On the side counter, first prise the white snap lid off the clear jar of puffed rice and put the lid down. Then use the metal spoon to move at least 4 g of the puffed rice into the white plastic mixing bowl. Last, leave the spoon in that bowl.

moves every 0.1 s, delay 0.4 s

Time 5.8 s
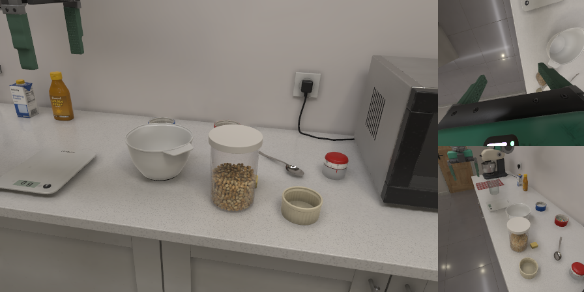C526 R436527383500600500518500598110e353482404

hold
B505500500
B518500500
B534500500
B545500500
B546501500
B537501500
B520500500
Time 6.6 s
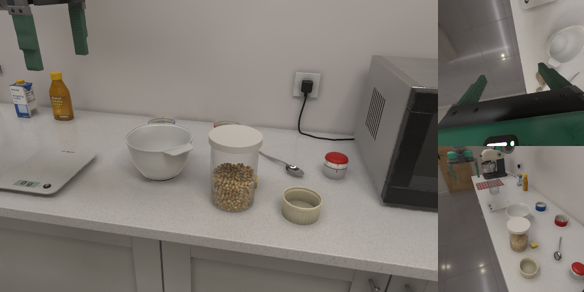C526 R440528383500600500518500598110e356482404

hold
hold
hold
hold
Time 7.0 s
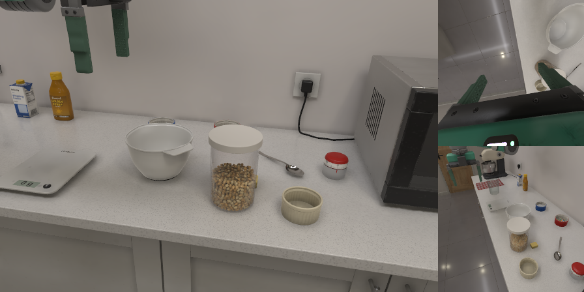C526 R458527380500600500518500598110e374482401

hold
hold
R505505503501498496500
R510512506502496492500
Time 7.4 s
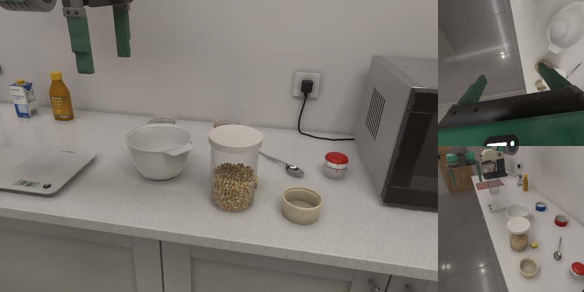C526 R458527380500600500518500598110e375482401

R515519510503494487500
R519523512504492483500
R521524514505491481500
R521525514505491481500e484537497
R522525515505491481500e486538498
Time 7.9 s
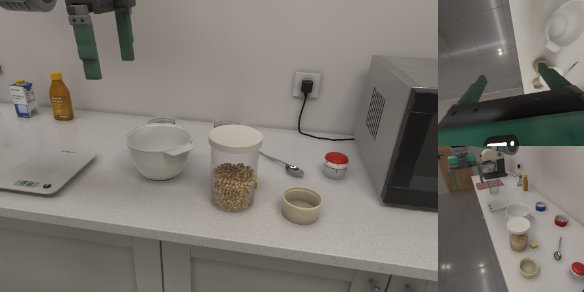C526 R459529381505600501516498599110e373484400

R522525515505491481500e488539500
R521524515505491480500
R520524514504491480500
R520522514504491481500
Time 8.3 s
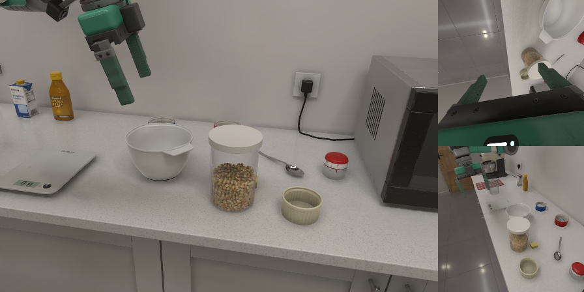C526 R468540386530595509501490599110e368497398

R521524515505491481500
R521524515505491481500
R520523515505491481500e501547515
R519522515504491481500e503544517
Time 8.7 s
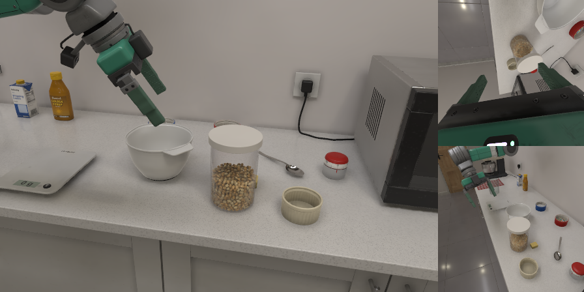C526 R477549392552583520486486598110e364514399

R519522515505491481500e506544519
R519524515505492481500e510545520
R519522515505492481500
R518522515504491481500
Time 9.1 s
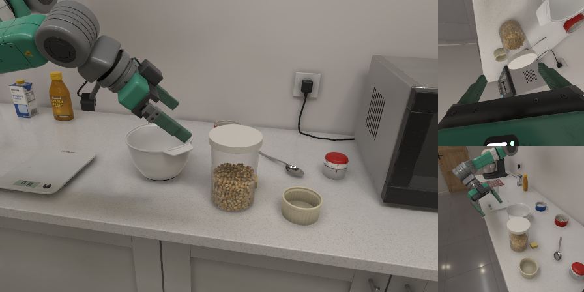C526 R484557397566569530472485595110e363532403

R518522515504491481500
R518521515504491481500
R516520514504492483500
R512516510504494487500
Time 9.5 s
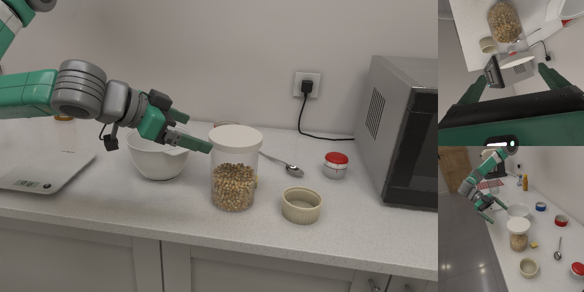C526 R492567403578545544456490589110e367549411

R509512507503496490500
R504506504501498495500
R502502502500499498500
hold
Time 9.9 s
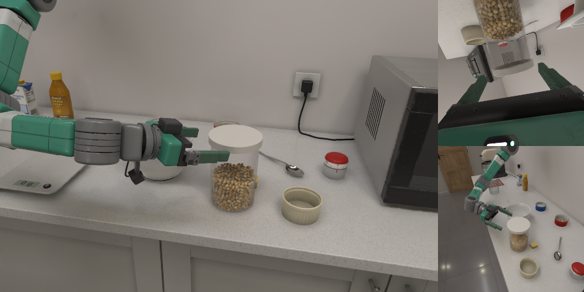C526 R499575409580524555444497583110e376562420

R500500499
hold
hold
R508506505
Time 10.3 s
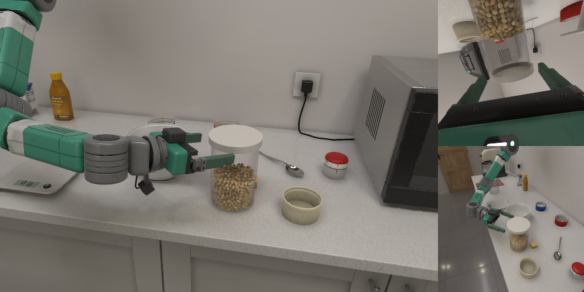C526 R500577410580517558441500581110e380565422

R515511509
R519510513e513500501
R517506512e510499500
R515504511e509499501
R514503511
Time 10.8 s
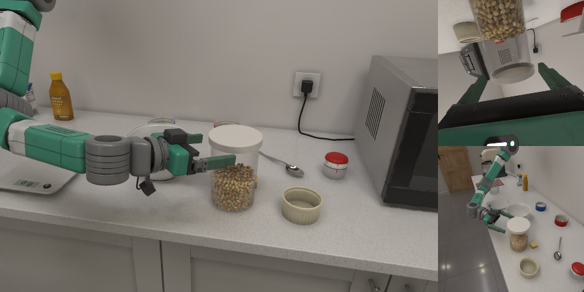C526 R501578410580517558441500581110e381565423

R514502510
R512502508
R508502506
hold
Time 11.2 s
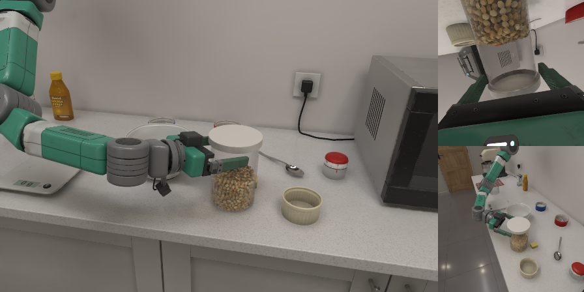C526 R508581415580517558441500581110e386565423

hold
hold
R500500500500500500484
hold
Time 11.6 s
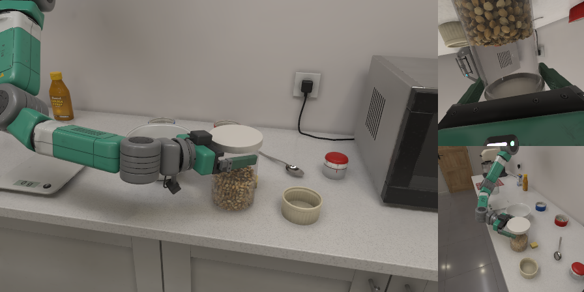C526 R513582418580517558441500581110e389565424

hold
hold
hold
hold
R500502500499500501500
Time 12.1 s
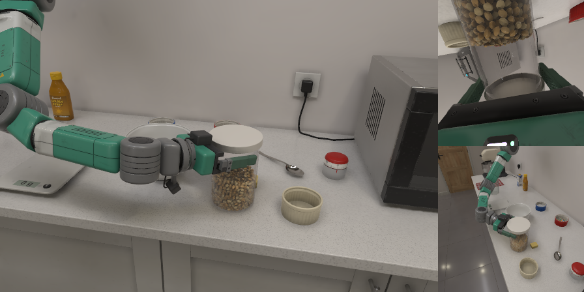C526 R513582418580517558441500581109e389565424

R500503500498500503500
R500505500496500505500
R500506500495500507500
R500506500494501508500
R500506500494501509500
R500507500494500509500
R500507500494500509500
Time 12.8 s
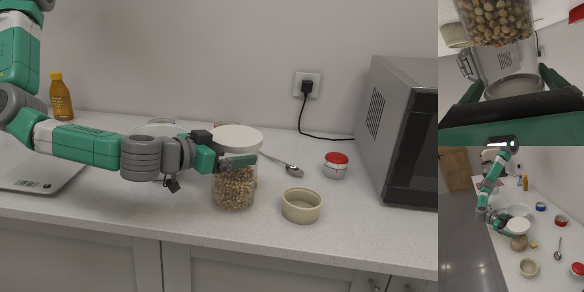C526 R513582418579520558441500581108e389564423

R499507501494500509500e500485488
R499507501494500509500
R500507501494500509500
R500507501494500510500
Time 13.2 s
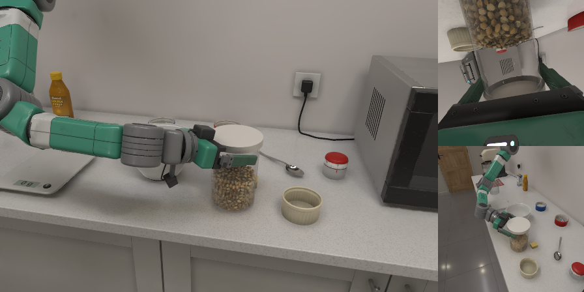C526 R513582418577531555442500581109e388561420

R500507501494500509500
R499507501495500508500
R499506502497500506500
hold
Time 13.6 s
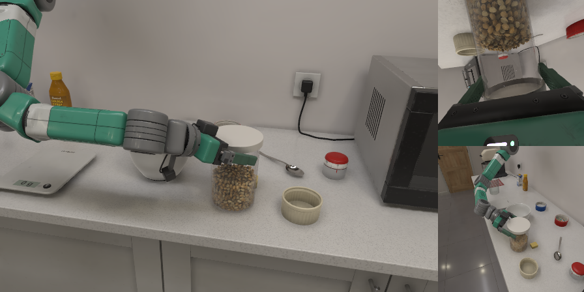C526 R513583418574540553441501581109e388556416

R500506502
hold
hold
R500506502500500502510
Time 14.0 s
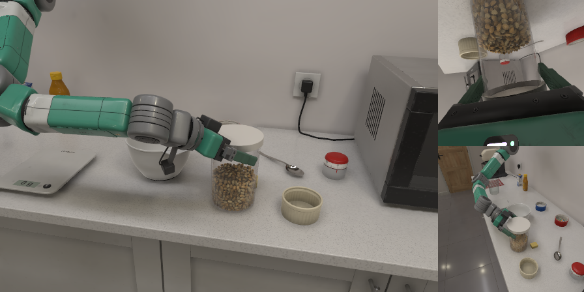C526 R513583417570551550442501581108e388552413

hold
R495503498
R486493490499499502500
R478489484497500504500
R477488483495500508500
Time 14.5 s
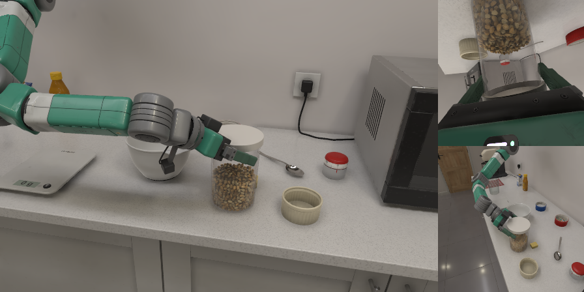C526 R513583417570551550442501581108e388552413

R483490487492500511500e493472483
R491493493489499514500
R497496497488499516500
R499497500487500518500
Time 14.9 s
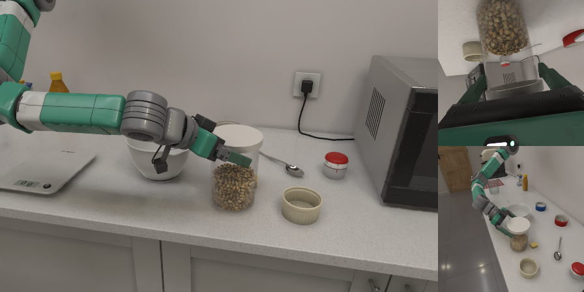C526 R508582415568554549442500581110e385551412

R500497500487500518500
R499497500487500517500
R500497500487500517500
R501498501487500517500
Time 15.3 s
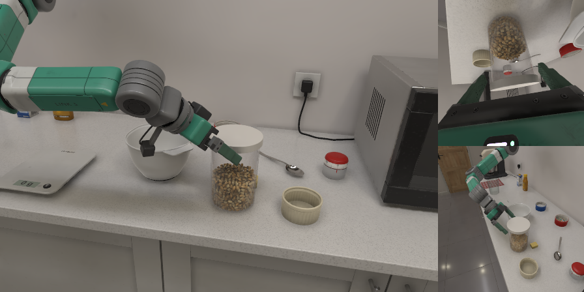C526 R503579411557571541441500581110e385539406

R503498501487500518500e536467504
R503498502487500518500
R502497502487500517500
R501498502488500516500
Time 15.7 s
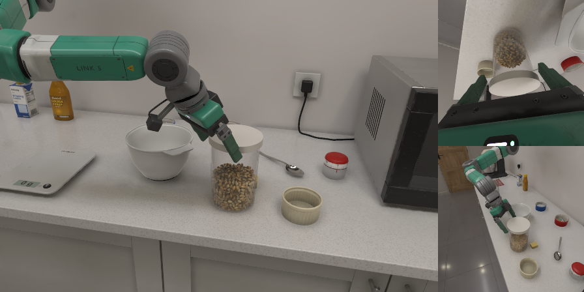C526 R503578411541586529442500581110e394526403

R501498501490500514500
R502498501492500511500
R501498501495500507500
hold
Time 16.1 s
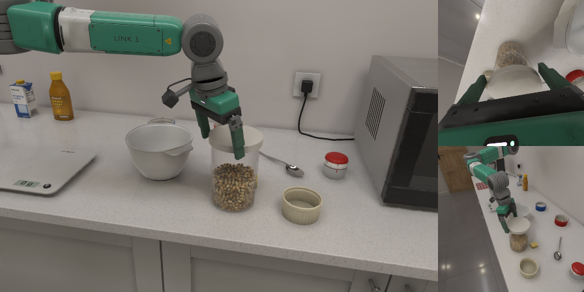C526 R504577412516598512442500581110e408514405

R499500500499500501500
hold
hold
R501500500500500500495
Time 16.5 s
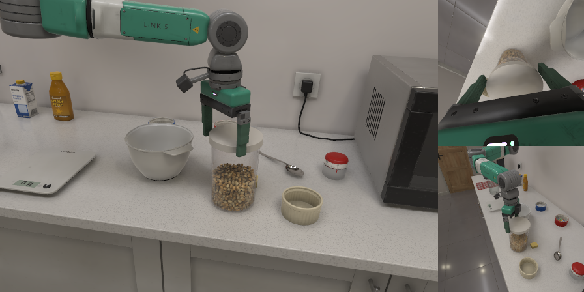C526 R505576412501600501442500581110e418509409

hold
R500500500500500500495
hold
R500500500500500500495
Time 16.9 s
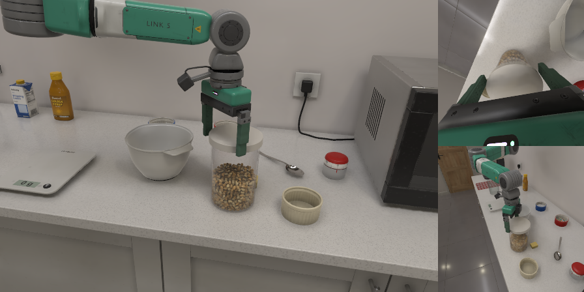C526 R504576412500600500442500581110e418509409

hold
R500500500500500500495
R500500500
R500500500500500500505
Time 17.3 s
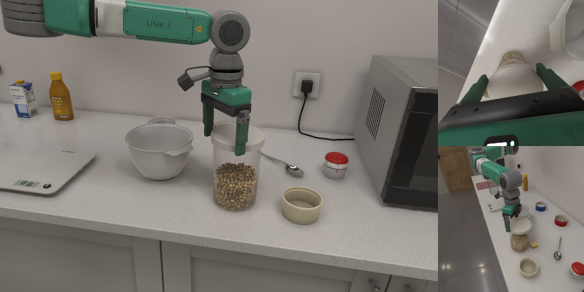C526 R504576412500600500442500581103e418509409

hold
hold
R500493500
R500487500e498490499
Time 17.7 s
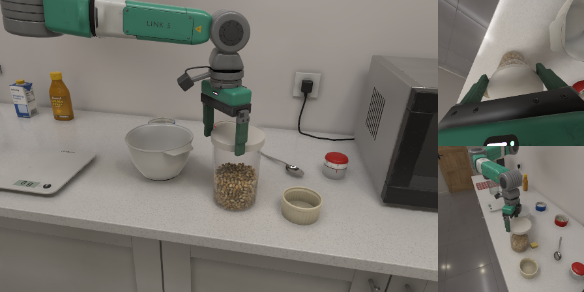C526 R504576412500600500442500581102e418509409

R501484500
R500487500501500500505
R500492501501500500505
R500496500500500500505
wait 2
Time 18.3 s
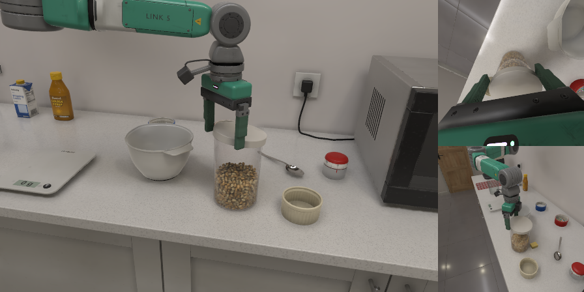C526 R504573412500600499442500581097e418506409

R500500500500500500497
hold
hold
hold
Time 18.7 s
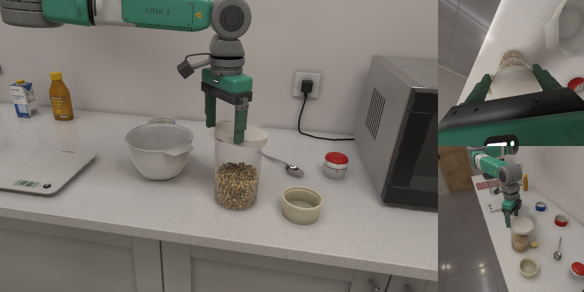C526 R505570412500600500442500581089e418505409

hold
hold
R500500500500500500524
hold
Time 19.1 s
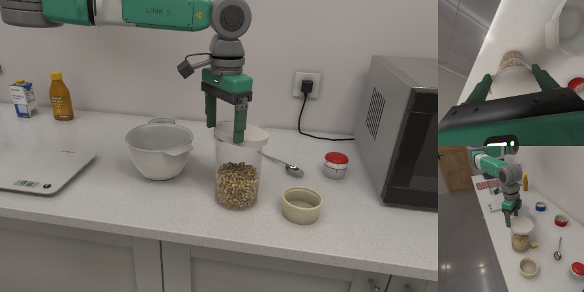C526 R505570412500600500442500581086e418505409

hold
hold
hold
R501501501499499501500
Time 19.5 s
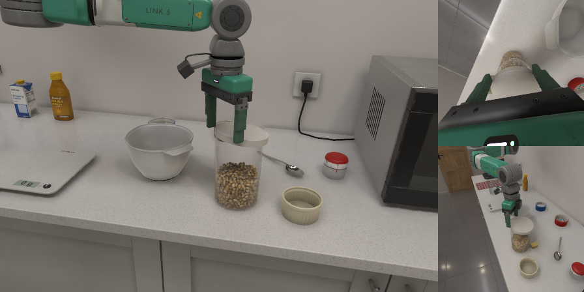C526 R505570412500600500442500581094e418505409

R503502501499498502500
R504503502498497503500
R504503502498497504500
R504503502498497504500
R504503502498497504500
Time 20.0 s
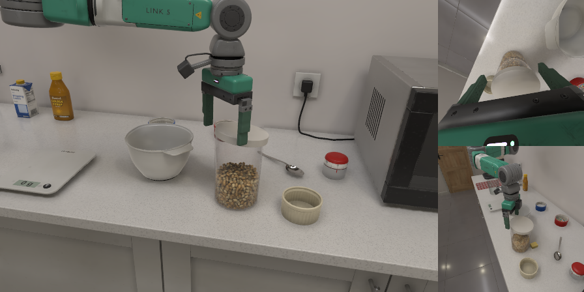C526 R505570412500600500442500581110e419505409

R504503502498497503500
R504503502498496503500
R504503502498497503500
R504503502498497504500
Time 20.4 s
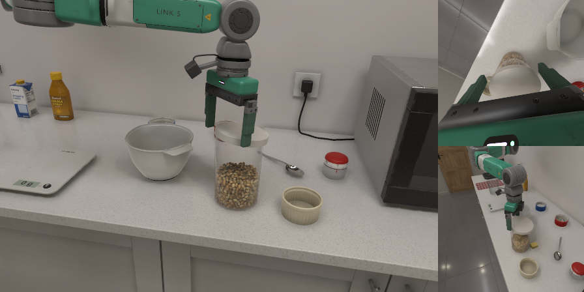C526 R506572413495600497439499579110e423505412

hold
hold
hold
hold
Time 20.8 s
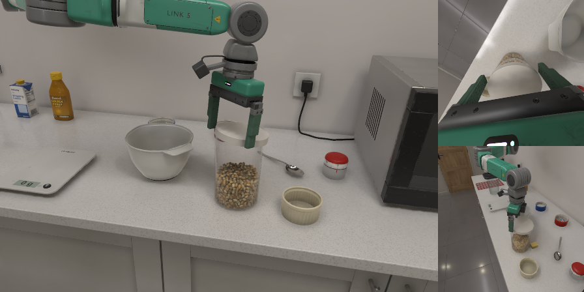C526 R508573414490599494435498576110e427506415

R501500500500499500496
hold
R500500500500500500500
hold
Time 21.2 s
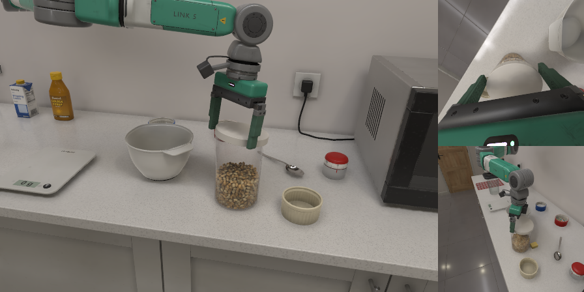C526 R508573414488599493434497575110e429506416

hold
R500500500500500500496
hold
hold
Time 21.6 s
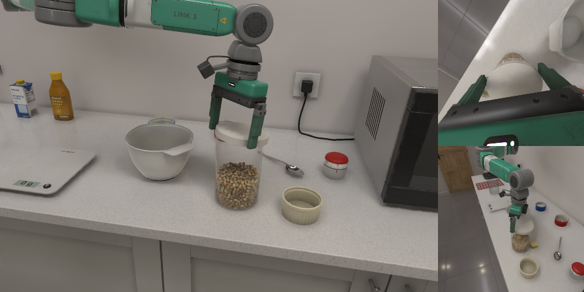C526 R508573414488599493433497575109e429506416

R501497500501500498500
R501494501503500495500
R502493501504500494500
R501493501504500494500
R502494501504500494500
R501494501503500495500
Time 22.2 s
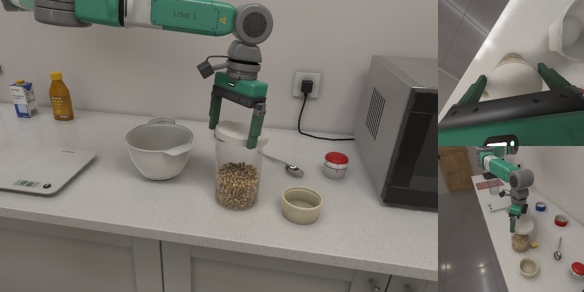C526 R509573414489599493433497575109e429506416

R501496500502500497500
hold
hold
hold
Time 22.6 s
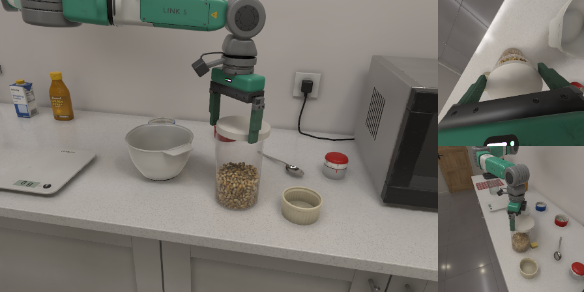C526 R509570414497600498433499575109e424506413

R498500513500499500500
R495500526500498500500e497496498
R493499542500497500500e499494499
R491498550500497500500
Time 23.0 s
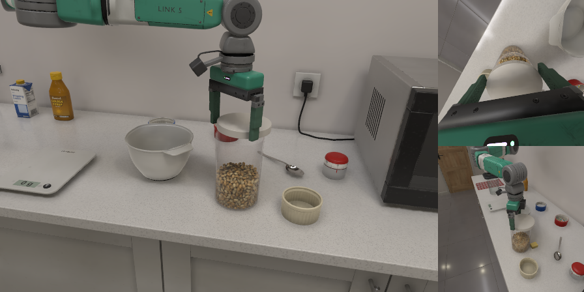C526 R509569414500600500433500575109e423506412

R490500557501497500500
R490504558501496500500
R491516555501496501500e510506507
R492528548500496501500
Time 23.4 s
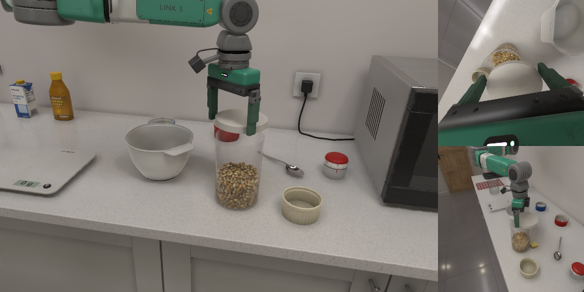C526 R508569423500600500432501573109e422505412

R494542536500497500500
R496550526500497500500
R497556518501497500500e505530508
R498557514500497500500e506529510
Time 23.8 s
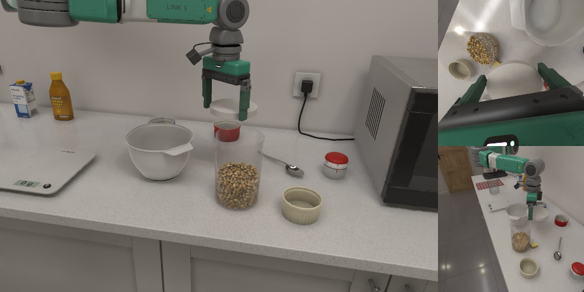C526 R505571445500600500428500570109e424506413

R498556512e504528510
R498552510500499499500e504527510
R499542505500499499500
R499532501
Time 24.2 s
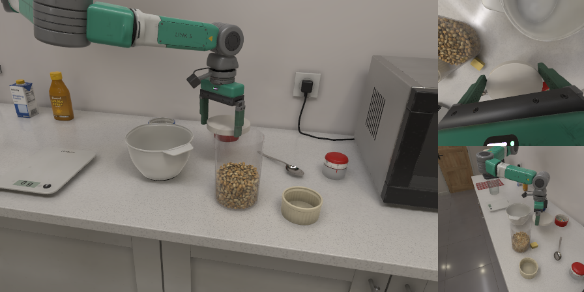C526 R503589457500600500425500567109e428515416

R500521500
R500515500500500500500
hold
hold
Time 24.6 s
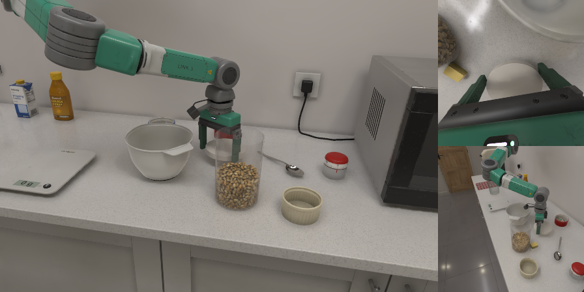C526 R503608460500600500424500565109e430526420

hold
R500502500500500500510
hold
R500495500
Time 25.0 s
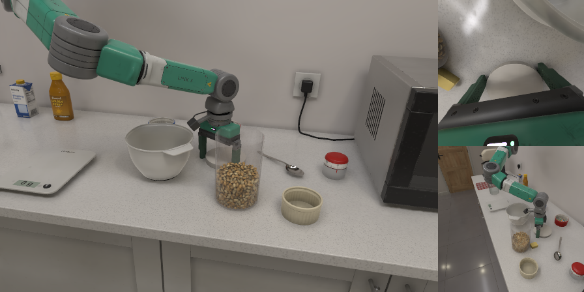C526 R503616460500600500424500565109e430529422

R500484500
R500475500
R500474500e499484494
R500481500
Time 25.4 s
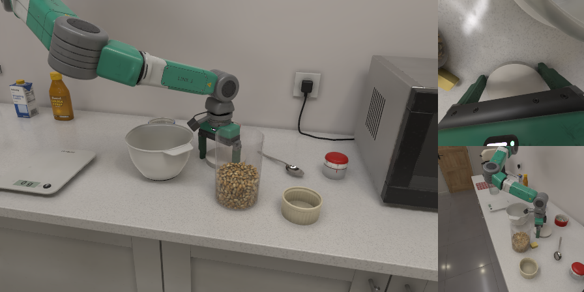C526 R503616460500600500424500565110e430529422

hold
hold
hold
hold
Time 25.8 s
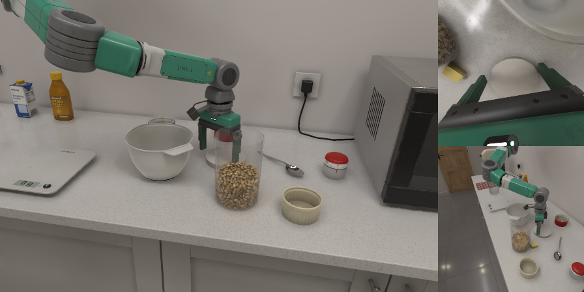C526 R503607461500600500424500565110e430526420

R504498501499496500460
R509496502497492501460
R514493503495487502460
R517492505494483502461
R519492505494481502500
